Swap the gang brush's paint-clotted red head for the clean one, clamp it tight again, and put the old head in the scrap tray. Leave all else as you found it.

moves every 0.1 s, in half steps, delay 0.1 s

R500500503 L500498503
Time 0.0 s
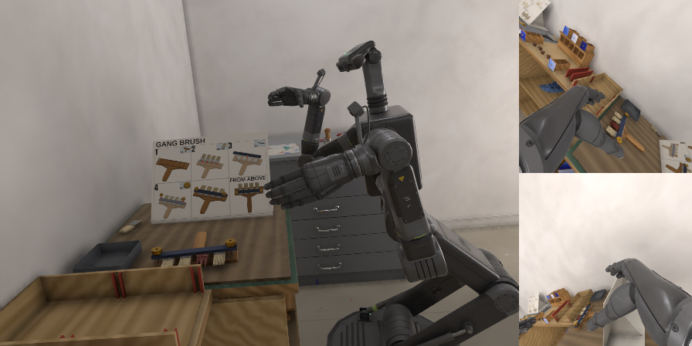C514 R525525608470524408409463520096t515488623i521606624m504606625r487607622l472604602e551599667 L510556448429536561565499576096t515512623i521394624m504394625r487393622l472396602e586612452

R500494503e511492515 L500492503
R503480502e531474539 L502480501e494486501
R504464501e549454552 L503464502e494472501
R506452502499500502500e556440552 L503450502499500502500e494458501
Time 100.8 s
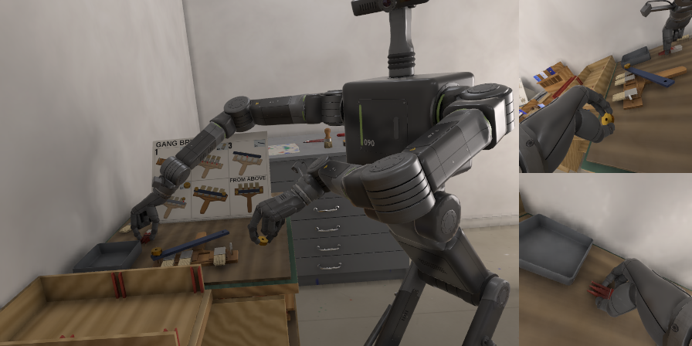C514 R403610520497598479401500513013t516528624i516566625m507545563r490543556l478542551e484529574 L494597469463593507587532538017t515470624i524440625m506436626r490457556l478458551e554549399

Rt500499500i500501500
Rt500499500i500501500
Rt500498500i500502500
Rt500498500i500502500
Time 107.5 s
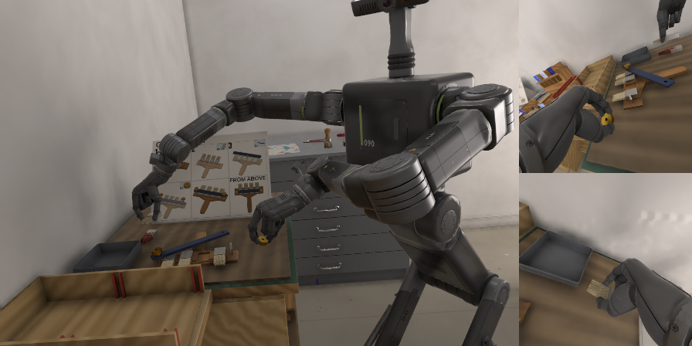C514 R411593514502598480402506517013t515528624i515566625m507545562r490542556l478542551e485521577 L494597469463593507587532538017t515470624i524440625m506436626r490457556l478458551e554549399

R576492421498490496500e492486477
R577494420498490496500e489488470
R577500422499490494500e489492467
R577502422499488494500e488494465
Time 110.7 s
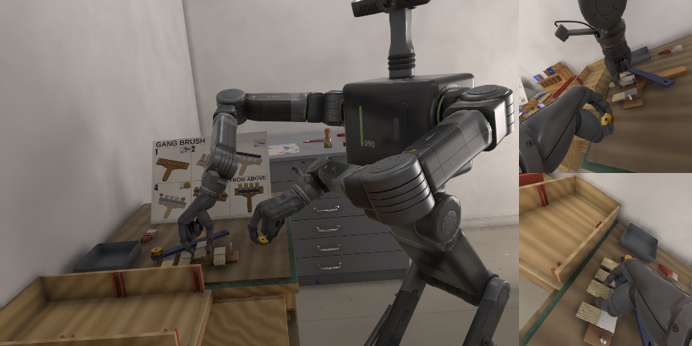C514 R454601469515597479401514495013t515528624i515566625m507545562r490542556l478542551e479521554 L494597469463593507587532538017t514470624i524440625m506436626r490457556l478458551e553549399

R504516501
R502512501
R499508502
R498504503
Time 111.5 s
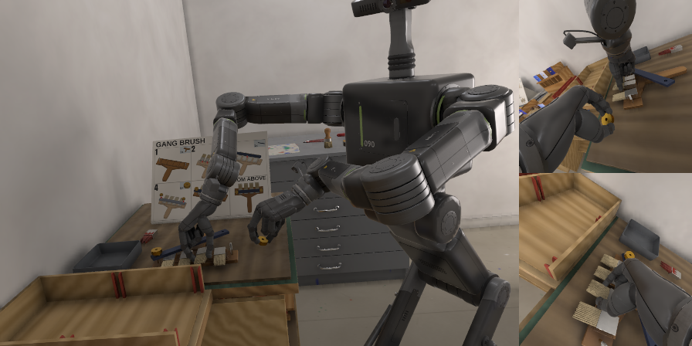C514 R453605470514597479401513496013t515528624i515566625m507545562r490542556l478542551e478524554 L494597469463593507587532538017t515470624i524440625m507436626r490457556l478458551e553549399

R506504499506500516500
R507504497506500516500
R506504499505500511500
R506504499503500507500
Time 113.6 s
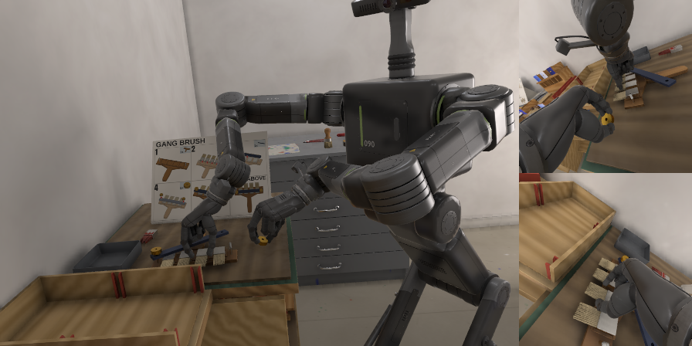C514 R453602471501598483400500496018t515525624i515570625m507545564r490541557l478542551e478523552 L494597469463593507587531538017t515470624i524440625m507436626r490457556l478458551e553549399

R507464517506468499500i500501500m500498504l500499503e509478539
R506474519506464499500m500499503r500500502l501498503e510484544 Lt503482494i499505498m499511495
R506482519506462499500r500500502e511486540
R509486519506462499500m499500502r500500502l501499502
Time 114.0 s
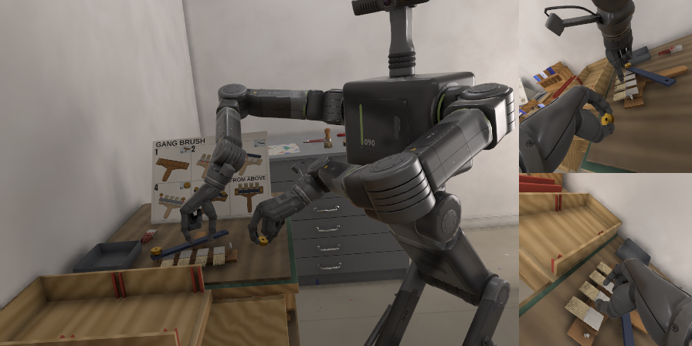C514 R454595474504599487403501476017t515524624i515570625m507542571r490541562l479539556e480517560 L494597469463593507587531538017t515470624i524440625m507436626r490457556l478458551e554549399

R509490519504460498500r500500502l500500501
R509490519504460498500m500501502r500500502l500500501 Lt500483494i498506498
R508490520504462498500
R508490520505462496500l500501501e510510534
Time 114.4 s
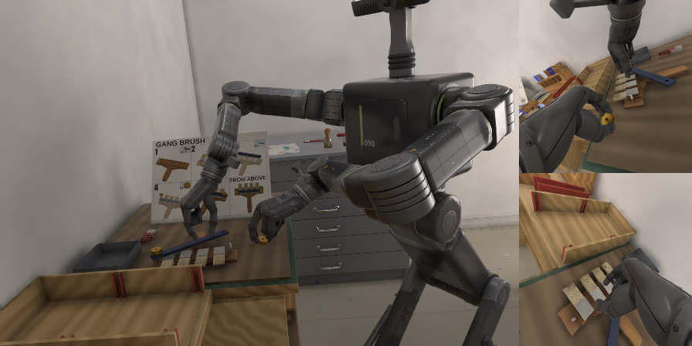C514 R456593478509599492414503450017t515524624i515570625m506542573r490540565l479538558e483516568 L494597469463593507587532538017t517470624i524439625m507437625r490457556l478458551e553549399

R508492520503462495500e510512531
R508492520503462495500e510502527
R509492519502462497500e509496521
R509492519501460496500
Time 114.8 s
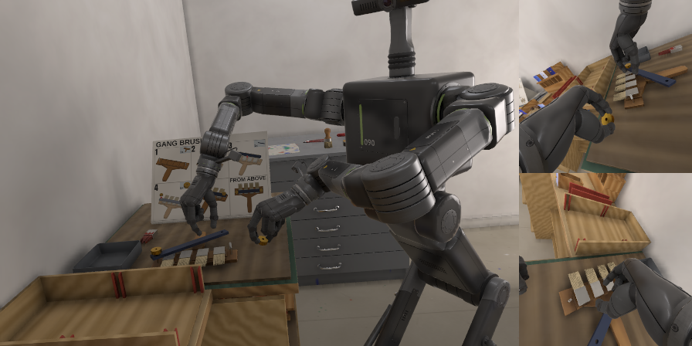C514 R457592483513599497430507429017t515524624i515570625m507543574r490540566l479539559e485516574 L494597469463593507587532538017t516470624i523439625m507437625r490457556l478458551e554549399

R508490520502460494500
R508494520502462494500 Lt499483495
R509494519500462493500
R509496519500462493500
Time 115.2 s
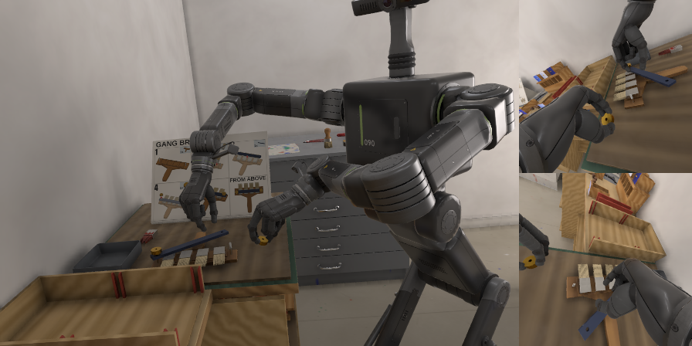C514 R458591487517598502453510413017t515524624i515570625m507543574r490540566l479539559e486518578 L494597469463593507587532538017t516470624i523439625m507436625r490457556l478458551e554549399

R509494519500460493500
R509494519499460492500
R508496520500462490500
R508498520500462490500e494510491
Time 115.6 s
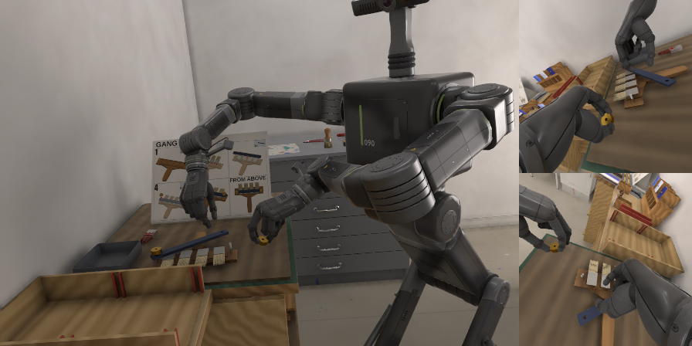C514 R460590491522597507478512403017t515524624i515570625m507543574r490540566l479539559e486522579 L494597469463593507587532538017t515470624i523439625m507436625r490457556l478458551e554549399

R509498519497462490500e494508488
R509498519497462490500
R511500520498462489500
R509498519496462488500
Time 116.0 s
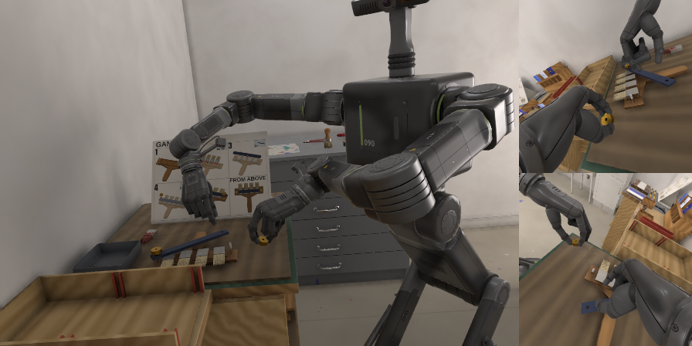C514 R461590496526596512506511401017t515524624i515570625m507543574r490540566l479539559e485524577 L494597469463593507587531538017t515470624i523439625m507436625r490457556l478458551e554549399

R508500520496462488500
R508500520496464488500
R509500519496464488500
R509502519496464488500
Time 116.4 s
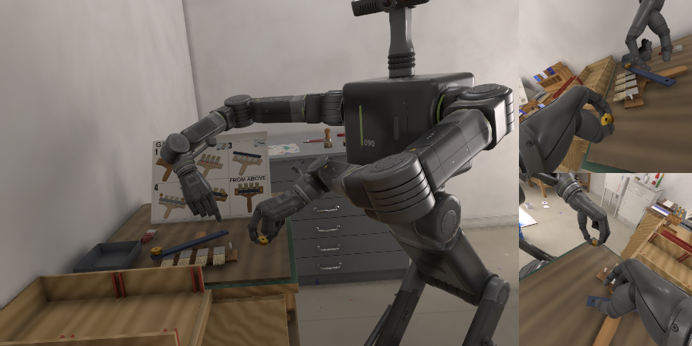C514 R463590500530594517533507406017t515524624i515570625m507543574r490540566l479539559e483527572 L494597469463593507587532538017t515470624i523439625m507436625r490457556l478458551e554549399

R508514516496470488500 Li500505499
R506524512497478490500e493514475
R505524506e496508485
R503516502500496500500
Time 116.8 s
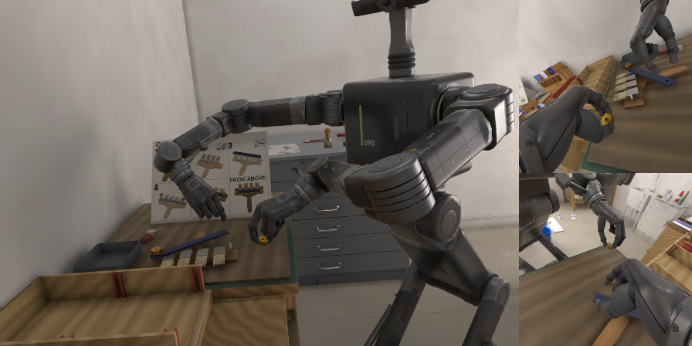C514 R464593504534592521552500415017t515524624i515570625m507543574r490540566l479539559e481530567 L494597469463593507587532538017t515470624i524440625m507436625r490457556l478458551e554549399

hold
hold
hold
R501508498t500498500i500501500
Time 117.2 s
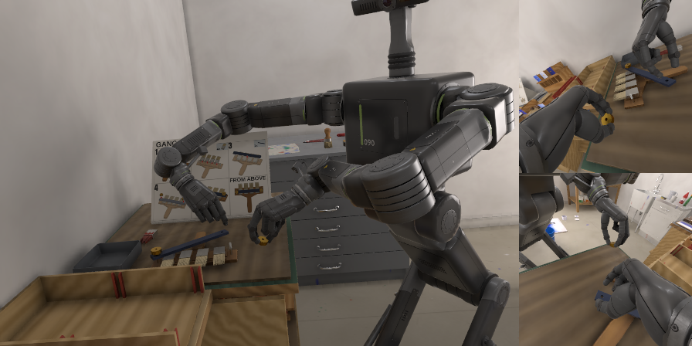C514 R464596504534592522554500416017t515524624i515570625m507543574r490540566l479539559e481531566 L494597469463593507587532538017t515470624i524440625m507436625r490457556l478458551e554549399

R502522497
R502534497
R504536498500498500500
R503528500
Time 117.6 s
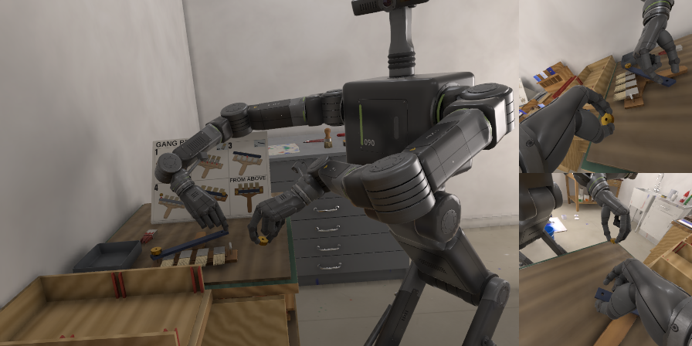C514 R464601504534591522554500416020t515522624i515571625m507543574r490540566l479539559e481533565 L494597469463593507587532538017t515470624i524440625m507436625r490457556l478458551e554549399

R503516500
hold
hold
hold
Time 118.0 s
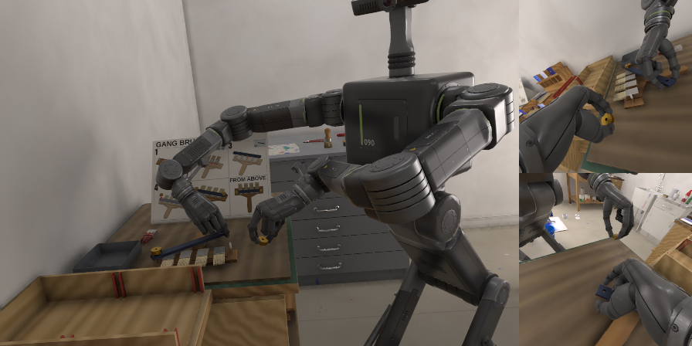C514 R464605504534591522555500416020t514522624i515571625m507543574r490540566l479539559e481535564 L494597469463593507587532538017t515470624i524440625m507436625r490457556l478458551e554549399

hold
Rt501503500i500498500
Rt501505500i500496500
Rt500505500i500496500
Rt500504500i500496500
Rt500504500i500496500
Rt500504500i500496500
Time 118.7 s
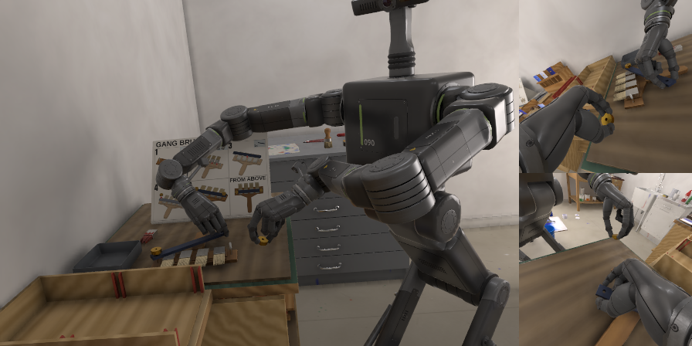C514 R464604504534591522555500416013t515527624i515567625m507543574r490540566l479539559e481535564 L494597469463593507587532538017t515470624i524440625m507436625r490457556l478458551e554549399

Rt500504500i500495500
Rt500502499i500497499
Rt500506498i501493498m500500498r500500498l500500499
Rt501511497i502489497m500500497r500500497l501500497
Ri502490497m500500497
R501492498t501511497i501490497m500500497r500500497l501501497
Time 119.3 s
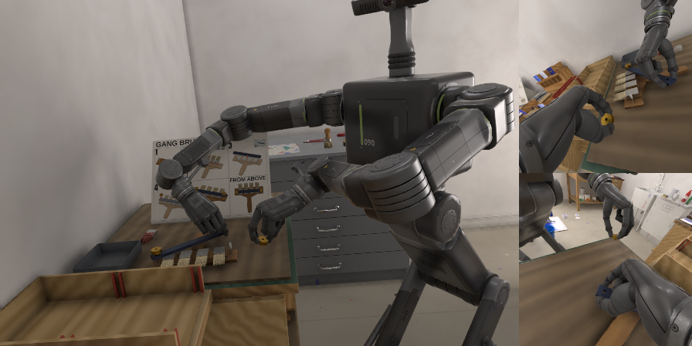C514 R464604504534591522555500416009t515530624i515564625m507543571r490540564l479539557e481535564 L494597469463593507587532538017t515470624i524440625m507436625r490457556l478458551e554549399

R502486497500502500500t501511497m500500497r500500497
R508478486500510500500m500500497l500500498
R515472472500520500500m500500497r500500497l500500498 Lt502482495
R520474458500528500500e502482514
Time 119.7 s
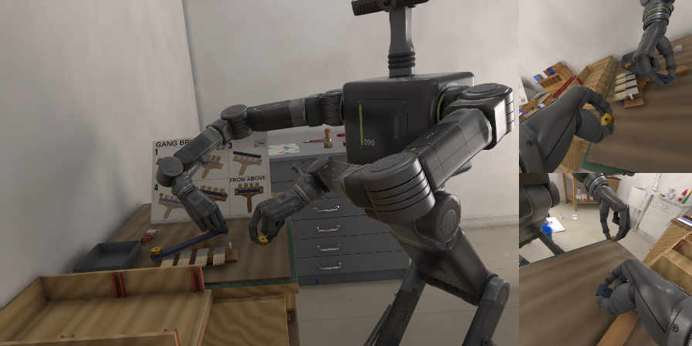C514 R465602502535591521551500414009t515530624i515564625m507543568r490540560l479540554e481535565 L494597469463593507587532538017t515470624i524440625m507436625r490457556l478458551e554549399

R523482450500532500500m500500497r500501497l500501498
R522488445500536500500
R520490443500538500500
R516490443500536500500m500501498r499501499l500501499
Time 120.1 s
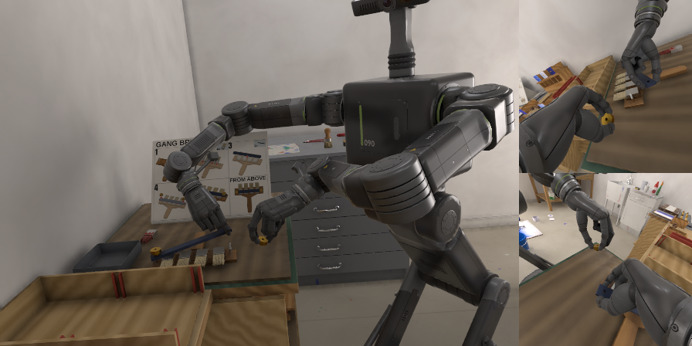C514 R469599491539591512529500404009t515530624i515564625m507543565r491541557l479541552e481532567 L494597469463593507587532538017t516470624i524439625m507436625r490457556l478458551e554549399

R512492445500534500500
R511498454500528500500
R509504467500522500500m500501499r500501499e500492497
R507506483
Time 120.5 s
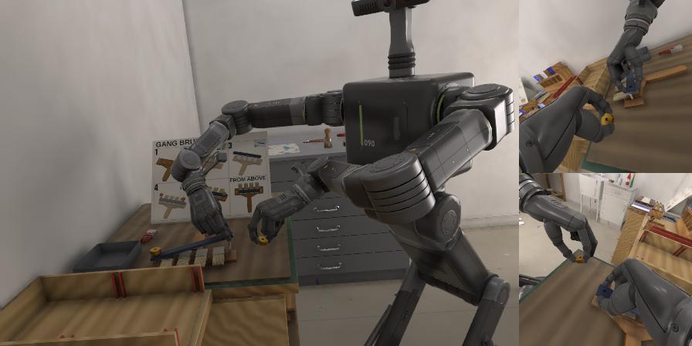C514 R471598480541591504507501400009t515530624i515564625m507544563r490542557l478542551e481531567 L494597469463593507587532538017t516470624i524439625m507436625r490457556l478458551e554549399

R505504493499504502500
hold
hold
R504498501
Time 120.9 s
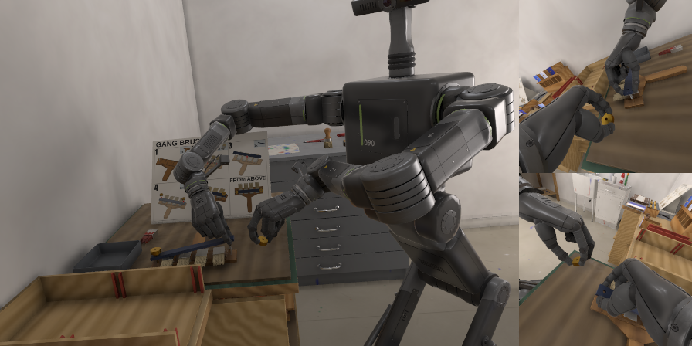C514 R471599479541591502504500400009t515530624i515564625m507545562r490543556l478542551e481531567 L494597469463593507587532538017t516470624i524439625m507436625r490457556l478458551e554549399

hold
R503498500
Lt500482494m499510496
hold
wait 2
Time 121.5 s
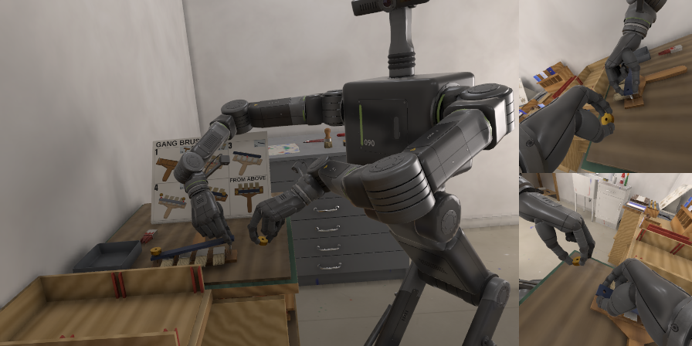C514 R471599479541591502504500400009t515530624i515564625m507545562r490543556l478542551e481531567 L494597469463593507587532538017t515470624i524439625m506436626r490457556l478458551e554549399

R503498500
R504500501
R504504501
R504506501
R503508500
R503506500
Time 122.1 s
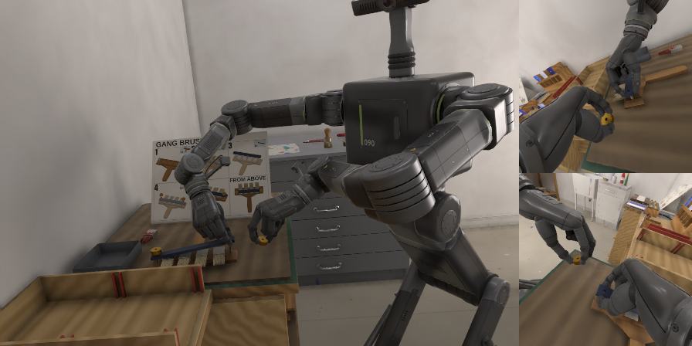C514 R471600479541591502504500400009t515530624i515564625m507545562r490543556l478542551e481531567 L494597469463593507587532538017t515469624i524439625m506436626r490457556l478458551e554549399

R503506500
hold
R503500500
hold
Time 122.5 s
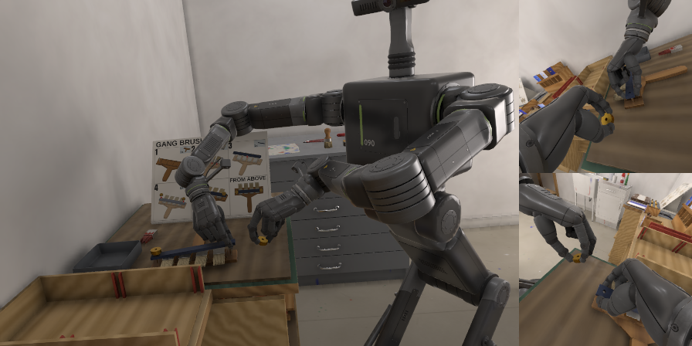C514 R472602479541591502504500400009t515530624i515564625m507545562r490543556l478542551e481532567 L494597469463593507587532538017t515469624i524439625m506436626r490457556l478458551e554549399

hold
R503502500
R503508500
R503510500
R503510500
